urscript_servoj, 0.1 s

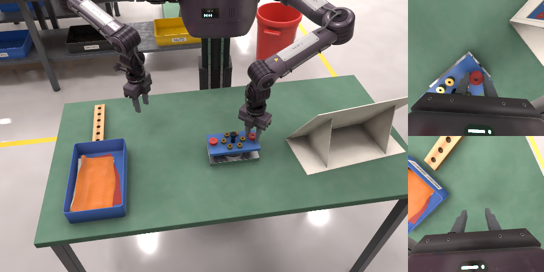R joints 104 80 -120 131 -76 -8 79, 322 -306 1020, 0 1 -100, -87 49 1, 42. L joints 85 30 -109 100 -70 -8 120, 434 111 951, 0 0 -100, 63 78 0, 30. Torso joints 867. Base. Camera 1329 -88 1872, -70 1 -72, 3 100 -1
servoj([1.8199, 1.3993, -2.0955, 2.2896, -1.3247, -0.1454, 1.3736]) # right
rq_move(158) # right
servoj([1.4820, 0.5313, -1.9016, 1.7386, -1.2141, -0.1405, 2.0899]) # left
rq_move(185) # left
set_torso([0.867])
set_base([0.000, 0.000, 0.0000])

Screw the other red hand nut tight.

servoj([1.8214, 1.3992, -2.0944, 2.2896, -1.3265, -0.1434, 1.3741]) # right
servoj([1.5172, 0.5178, -1.9474, 1.7407, -1.1846, -0.1125, 1.8027]) # left
rq_move(255) # left
set_base([0.000, 0.000, 0.0002])
